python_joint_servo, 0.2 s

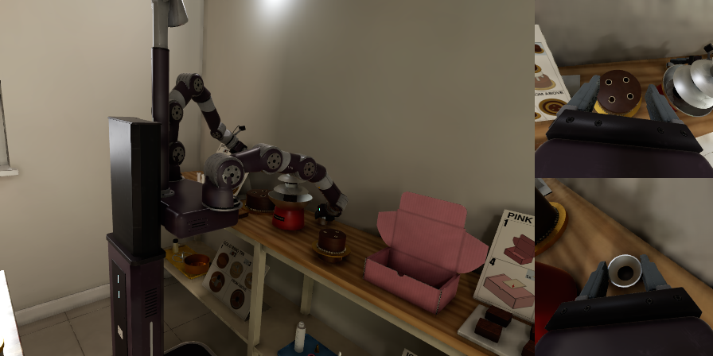R joints 10 77 14 43 78 48 59, 697 -131 37, 49 66 -57, 80 -60 1, 56. L joints 17 -2 36 108 -72 -30 -133, 525 217 269, 76 -27 -60, -33 -94 0, 80. Torso joints 743. Base. Camera -521 -994 543, 67 70 -23, 73 -68 7
right.servo_j([0.168, 1.339, 0.243, 0.747, 1.363, 0.845, 1.033])
right.gripper.move(0.056)
left.servo_j([0.291, -0.027, 0.631, 1.880, -1.265, -0.522, -2.328])
left.gripper.move(0.080)
torso.move(0.743)
base.move(0.000, 0.000, 0.000)

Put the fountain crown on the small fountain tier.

right.servo_j([0.180, 1.324, 0.220, 0.750, 1.336, 0.849, 1.081])
right.gripper.move(0.047)
left.servo_j([0.291, -0.027, 0.631, 1.881, -1.265, -0.522, -2.329])
